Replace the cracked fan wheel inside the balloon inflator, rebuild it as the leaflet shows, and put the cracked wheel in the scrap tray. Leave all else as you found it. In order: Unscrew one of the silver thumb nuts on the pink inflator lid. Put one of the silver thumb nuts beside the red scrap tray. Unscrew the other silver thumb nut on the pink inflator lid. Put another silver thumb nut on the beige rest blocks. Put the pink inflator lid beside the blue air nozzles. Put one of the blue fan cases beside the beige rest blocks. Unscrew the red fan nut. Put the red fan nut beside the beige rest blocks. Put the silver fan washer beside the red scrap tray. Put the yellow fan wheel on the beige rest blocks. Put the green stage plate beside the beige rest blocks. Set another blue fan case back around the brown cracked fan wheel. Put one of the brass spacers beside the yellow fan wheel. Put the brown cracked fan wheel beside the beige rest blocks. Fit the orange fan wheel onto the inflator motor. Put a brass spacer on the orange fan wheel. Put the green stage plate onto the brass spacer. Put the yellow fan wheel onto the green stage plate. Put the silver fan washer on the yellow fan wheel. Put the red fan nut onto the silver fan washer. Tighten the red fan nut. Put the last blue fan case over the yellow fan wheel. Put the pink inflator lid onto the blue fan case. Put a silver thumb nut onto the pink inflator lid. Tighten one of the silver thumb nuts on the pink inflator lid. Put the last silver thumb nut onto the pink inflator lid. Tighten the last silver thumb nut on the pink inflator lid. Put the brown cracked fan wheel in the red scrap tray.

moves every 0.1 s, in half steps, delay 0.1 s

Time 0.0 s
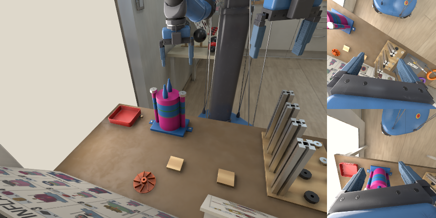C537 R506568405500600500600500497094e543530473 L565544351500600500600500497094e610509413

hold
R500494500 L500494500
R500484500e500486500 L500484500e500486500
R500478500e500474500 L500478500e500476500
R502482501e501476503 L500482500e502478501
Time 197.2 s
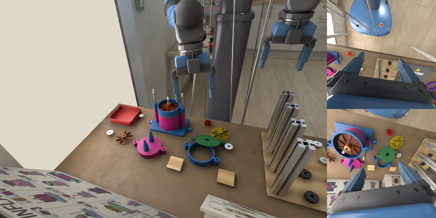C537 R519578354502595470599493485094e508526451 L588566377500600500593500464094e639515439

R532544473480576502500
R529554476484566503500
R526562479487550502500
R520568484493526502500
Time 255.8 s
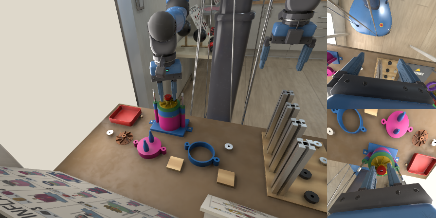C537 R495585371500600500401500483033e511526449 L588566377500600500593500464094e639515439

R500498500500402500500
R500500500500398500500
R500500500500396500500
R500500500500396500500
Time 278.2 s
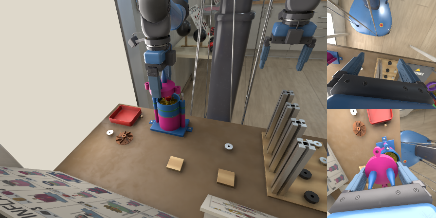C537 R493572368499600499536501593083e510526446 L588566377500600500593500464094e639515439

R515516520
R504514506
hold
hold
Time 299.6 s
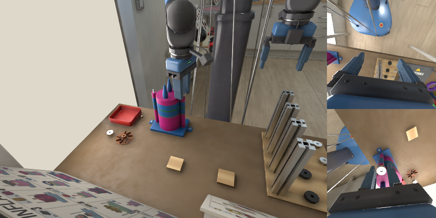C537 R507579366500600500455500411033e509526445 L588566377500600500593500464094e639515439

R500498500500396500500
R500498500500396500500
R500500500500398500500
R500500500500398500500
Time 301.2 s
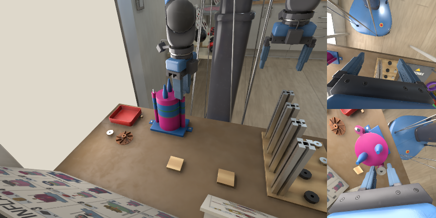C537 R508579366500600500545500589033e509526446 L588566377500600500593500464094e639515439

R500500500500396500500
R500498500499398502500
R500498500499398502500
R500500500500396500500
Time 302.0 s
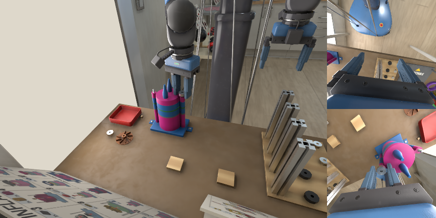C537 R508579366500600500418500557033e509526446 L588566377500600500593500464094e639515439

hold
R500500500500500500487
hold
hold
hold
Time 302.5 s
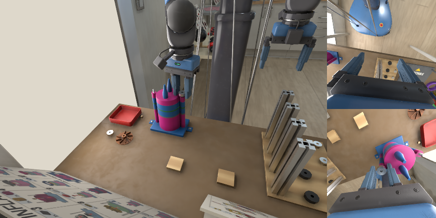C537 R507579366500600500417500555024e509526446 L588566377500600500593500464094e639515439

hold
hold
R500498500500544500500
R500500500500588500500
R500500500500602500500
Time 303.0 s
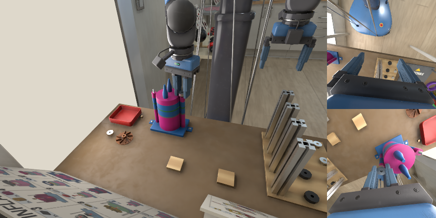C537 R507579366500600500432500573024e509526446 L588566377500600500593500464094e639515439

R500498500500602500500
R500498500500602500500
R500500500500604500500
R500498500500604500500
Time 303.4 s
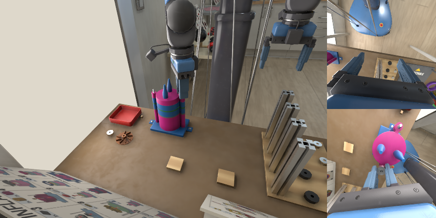C537 R507579366500600500503500600024e509526446 L588566377500600500593500464094e639515439

R500498500500602500500
R500498500500602500500
R500498500500604500500
R500500500500602500500
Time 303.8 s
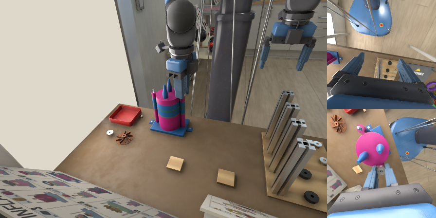C537 R507579366500600500573500569024e509526446 L588566377500600500593500464094e639515439

R500500500500604500500
R500500500500604500500
R500498500500602500500
R500498500500602500500
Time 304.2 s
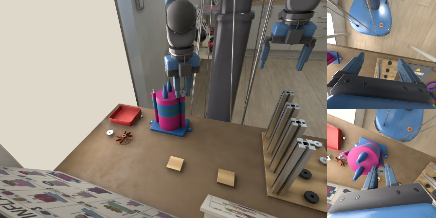C537 R508579366500600500600500497024e509526446 L588566377500600500593500464094e639515439

R500500500500604500500
R500500500500604500500
R500500500500604500500
R500500500500602500500
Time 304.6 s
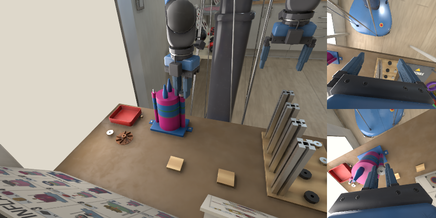C537 R508579366500600500569500427024e509526446 L588566377500600500593500464094e639515439

R500498500500602500500
R500500500500604500500
R500500500500604500500
R500498500500602500500
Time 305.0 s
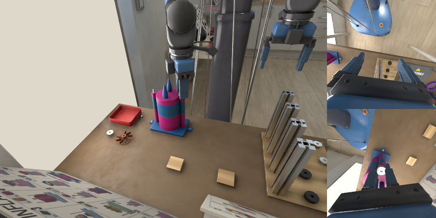C537 R508579366500600500497500400024e509526445 L588566377500600500593500464094e639515439

R500498500500602500500
R500498500500604500500
R500498500500604500500
R500500500500602500500
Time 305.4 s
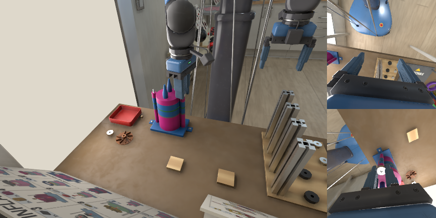C537 R508579366500600500427500431024e509526446 L588566377500600500593500464094e639515439

R500500500500596500515
R499500502500560500509
hold
hold
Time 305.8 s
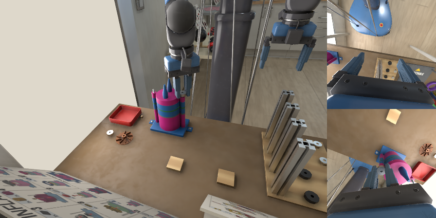C537 R507579366500600500402500480031e509526446 L588566377500600500593500464094e639515439

R500498500500494500500
R500498500500456500500
R500500500500416500500
R500500500500400500500
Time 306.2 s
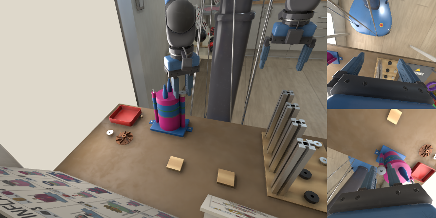C537 R507579366500600500409500458033e509526446 L588566377500600500593500464094e639515439

R500500500500398500500
R500500500500398500500
R500500500500398500500
R500498500500396500500
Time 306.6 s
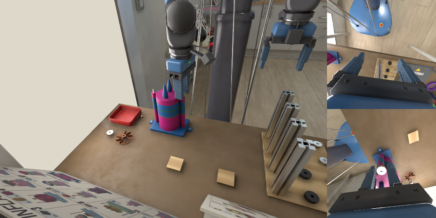C537 R507579366500600500464500407033e509526446 L588566377500600500593500464094e639515439

R500498500500396500500
R500500500500398500500
R500500500500398500500
R500500500500398500500
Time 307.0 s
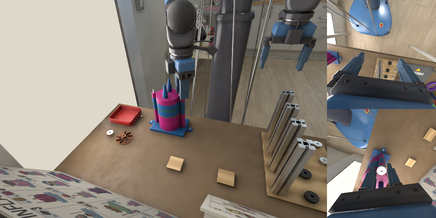C537 R507579366500600500541500409033e509526446 L588566377500600500593500464094e639515439

R500500500500398500500
R500500500500396500500
R500500500500396500500
R500500500500398500500
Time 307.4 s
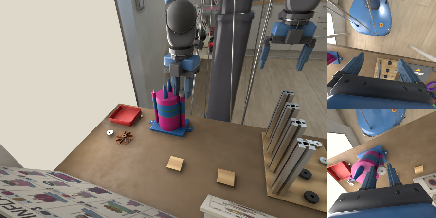C537 R507579366500600500594500465033e509526446 L588566377500600500593500464094e639515439

R500500500500398500500
R500498500500396500500
R500498500500396500500
R500500500500398500500
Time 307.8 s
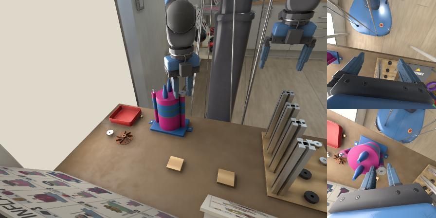C537 R507579366500600500591500541033e509526446 L588566377500600500593500464094e639515439

R500500500500398500500
R500500500500396500500
R500500500500396500500
R500500500500398500500
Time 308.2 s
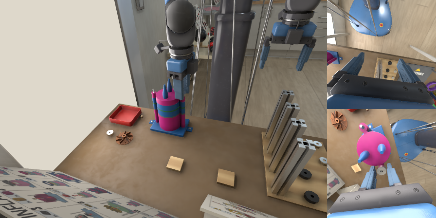C537 R507579366500600500535500594033e509526446 L588566377500600500593500464094e639515439

R500498500500398500500
R500498500500398500500
R500500500500398500500
R500500500500396500500
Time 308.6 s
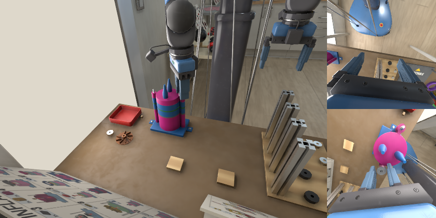C537 R507579366500600501451500587033e509526445 L588566377500600500593500464094e639515439

R500500500498404499500
R502500501498440499500
hold
hold
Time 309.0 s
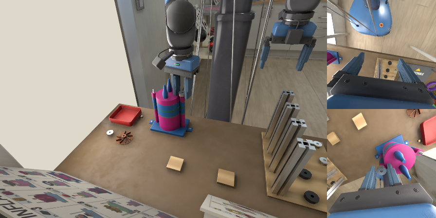C537 R508579366500600500417500555033e509526446 L588566377500600500593500464094e639515439

R500498500500500500487
hold
R498500499
hold
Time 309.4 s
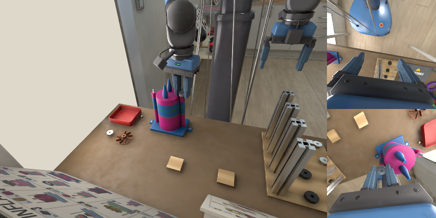C537 R508579366500600500417500555024e509526446 L588566377500600500593500464094e639515439

hold
R500500500
hold
hold
R500500500500544500500
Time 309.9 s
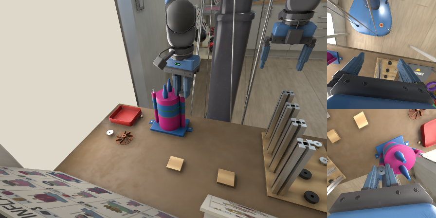C537 R508579366500600500417500555024e509526446 L588566377500600500593500464094e639515439

R500500500500588500500
R500500500500602500500
R500500500500602500500
R500500500500604500500
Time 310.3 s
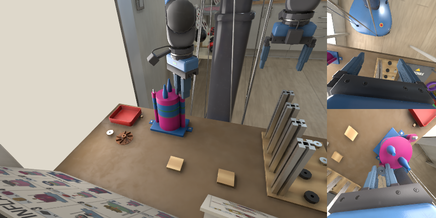C537 R508579366500600500464500593024e509526446 L588566377500600500593500464094e639515439

R500500500500604500500
R500500500500602500500
R499500502500602500500
R499500502500604500500
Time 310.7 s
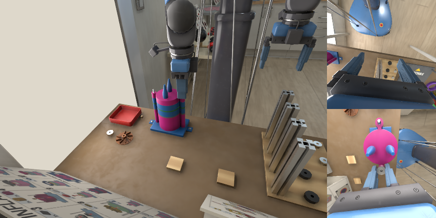C537 R508579366500600500541500591024e509526446 L588566377500600500593500464094e639515439

R499500502500604500500
R499500502500602500500
R499500502500602500500
R499500502500602500500
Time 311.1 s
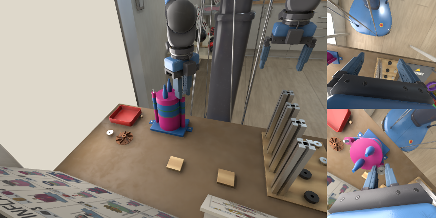C537 R508579366500600500593500536024e509526446 L588566377500600500593500464094e639515439

R499500502501604498500
R499500502501604498500
R499500502500602500500
R499500502500602500500
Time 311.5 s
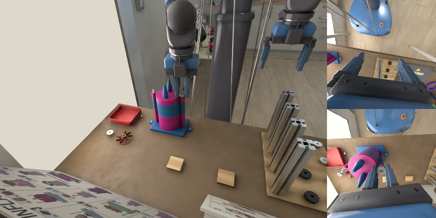C537 R507579366500600500587500451024e509526446 L588566377500600500593500464094e639515439

R501500503500604500500
R501500503500604500500
R501500503500602500500
R502500501500602500500
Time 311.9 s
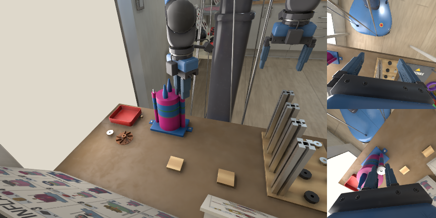C537 R507579366500600500536500407024e509526446 L588566377500600500593500464094e639515439

R502500501500604500500
R502500501500604500500
R500500500500602500500
R500500500500602500500
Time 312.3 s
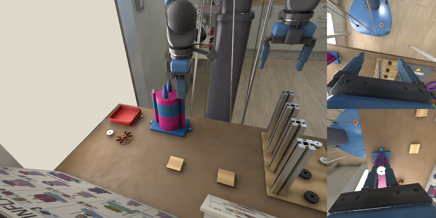C537 R507579366500600500459500409024e509526446 L588566377500600500593500464094e639515439

R500500500500602500500
R500500500498604499500
R500500500498596499515
R500500500500560500509
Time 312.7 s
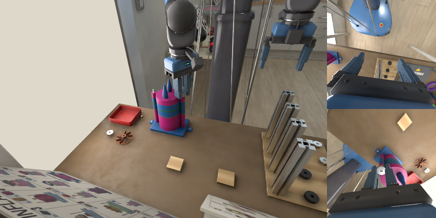C537 R507579366500600500407500464024e509526446 L588566377500600500593500464094e639515439

hold
hold
R500500500500500500500
hold
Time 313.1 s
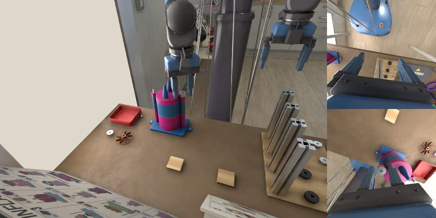C537 R507579366500600500402500480033e509526446 L588566377500600500593500464094e639515439

R500500500500492500500
R500500500500456500500
R500500500500418500500
R500500500500400500500
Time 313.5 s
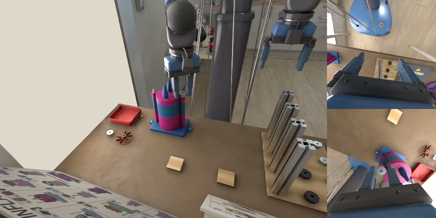C537 R507579366500600500409500459033e509526446 L588566377500600500593500464094e639515439

R500498500500398500500
R500498500500398500500
R500500500500398500500
R500500500500396500500
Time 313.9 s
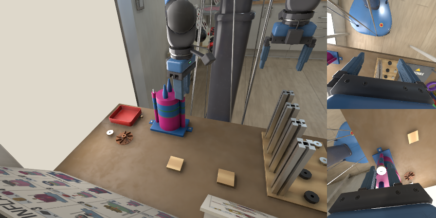C537 R507579366500600500464500407033e509526446 L588566377500600500593500464094e639515439

R500500500500396500500
R500500500500398500500
R500500500500398500500
R500500500500396500500
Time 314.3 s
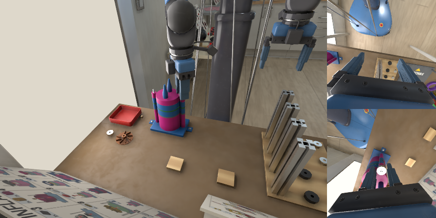C537 R507579366500600500550500413033e509526446 L588566377500600500593500464094e639515439

R500500500500396500500
R500498500502398501500
R500498500502398501500
R500500500500396500500
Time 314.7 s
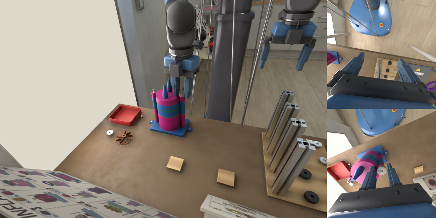C537 R507579366500600500593500464033e509526445 L588566377500600500593500464094e639515439

R500500500500396500500
R500500500500398500500
R500500500500398500500
R500500500500398500500
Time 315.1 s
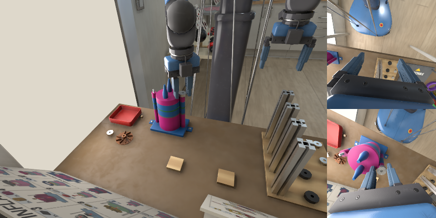C537 R507579366500600500587500550033e509526446 L588566377500600500593500464094e639515439

R500500500500398500500
R500498500500396500500
R500498500500396500500
R500500500500398500500
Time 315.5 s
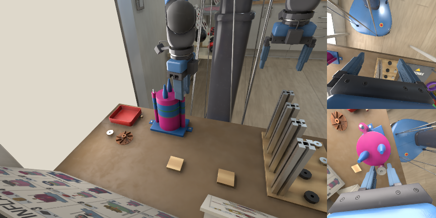C537 R507579366500600500535500594033e509526446 L588566377500600500593500464094e639515439

R500500500500398500500
R500500500500396500500
R500500500500396500500
R500500500500396500500
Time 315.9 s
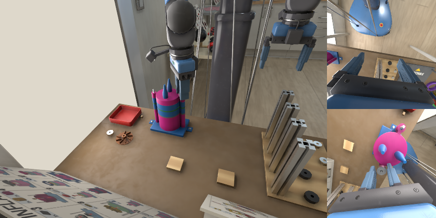C537 R507579366500600500459500591033e509526445 L588566377500600500593500464094e639515439

R500498500500406500500
R502498501500442500500
R502500501500480500500
R499500502500496500500
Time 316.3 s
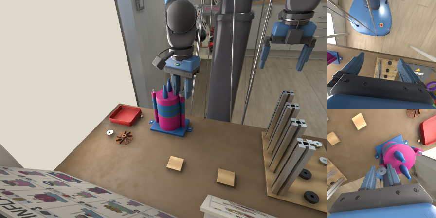C537 R508579366500600500417500556033e509526445 L588566377500600500593500464094e639515439

R499500502500500500484
R500500500
hold
hold
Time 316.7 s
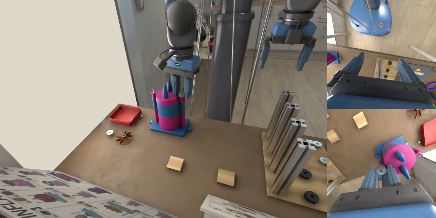C537 R508579366500600500417500556027e509526446 L588566377500600500593500464094e639515439

hold
hold
hold
R500500500500500500490
hold
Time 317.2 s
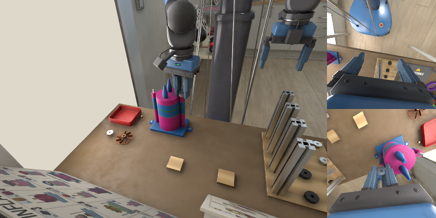C537 R508579366500600500417500556023e509526446 L588566377500600500593500464094e639515439

hold
R500500500500544500500
R500500500500586500500
R500500500500600500500
R500500500500602500500
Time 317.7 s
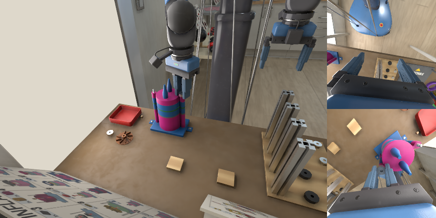C537 R508579366500600500447500585023e509526446 L588566377500600500593500464094e639515439

R500500500500602500500
R500500500500602500500
R500500500500604500500
R499500502500604500500
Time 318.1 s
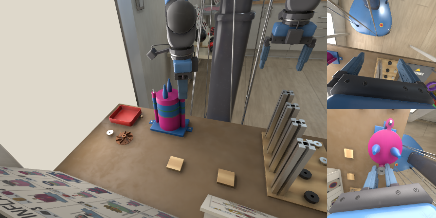C537 R508579366500600500521500598023e509526446 L588566377500600500593500464094e639515439

R499500502500602500500
R499500502500602500500
R499500502500602500500
R499500502500602500500
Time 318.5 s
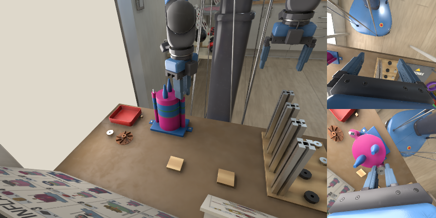C537 R508579366500600500584500554023e509526446 L588566377500600500593500464094e639515439

R499500502500602500500
R499500502500602500500
R499500502500602500500
R499500502500604500500
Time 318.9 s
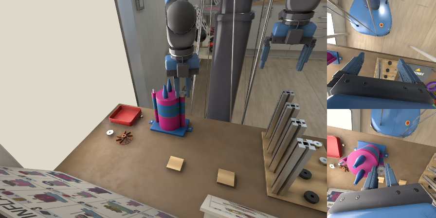C537 R507579366500600500598500480023e509526446 L588566377500600500593500464094e639515439

R499500502500604500500
R501500503501602498500
R501500503501602498500
R501500503500602500500
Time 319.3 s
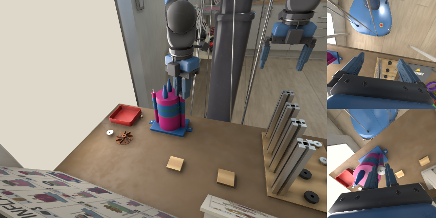C537 R507579366500600500555500417023e509526446 L588566377500600500593500464094e639515439

R502500501500604500500
R502500501500602500500
R500500500500592500500
R500500500500580500500
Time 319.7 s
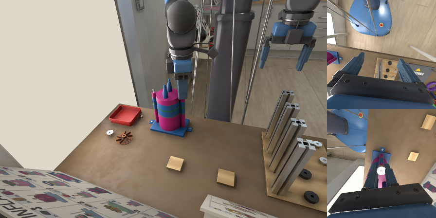C537 R507579366500600500484500401023e509526446 L588566377500600500593500464094e639515439

R500500500500562500500
R500500500500546500500
R500500500500526500500
R500500500500512500500
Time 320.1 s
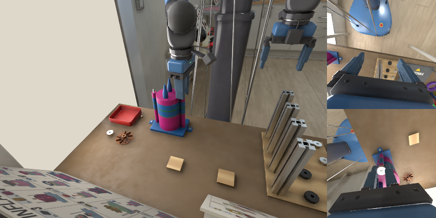C537 R507579366500600500447500415023e509526446 L588566377500600500593500464094e639515439

hold
hold
R500500500500524500500
R500500500500544500500
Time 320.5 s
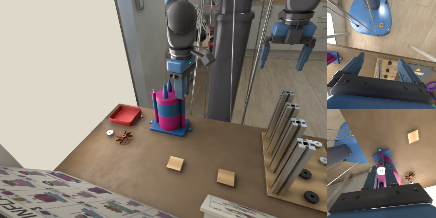C537 R508579366500600500444500417023e509526446 L588566377500600500593500464094e639515439

R500500500500546500500
R500500500500538500500
R500500500500524500500
hold
